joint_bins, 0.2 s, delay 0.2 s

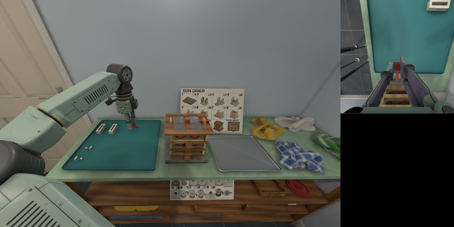R joints -72 110 75 94 70 103 -116, 689 186 186, 0 3 -100, 100 -2 0, 13. Torso joints 612. Base. Camera 245 -2 541, 84 -2 -55, -2 -100 0

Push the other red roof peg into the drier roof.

142 138 125 130 118 129 109 0 128 128 128 128
